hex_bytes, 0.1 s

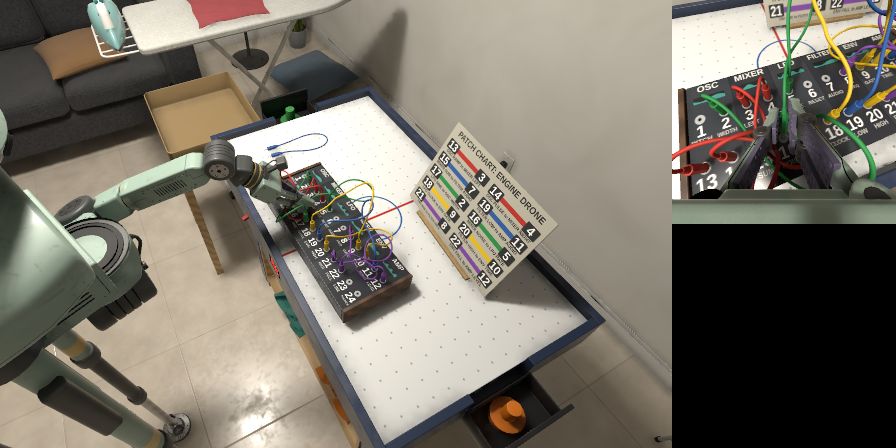R -79 813 727, 72 68 11, 16 0 -99, 11. Base. Camera 1660, 0 78 63, 100 0 0

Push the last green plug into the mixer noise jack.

7E27F8800800800800EF9800800800
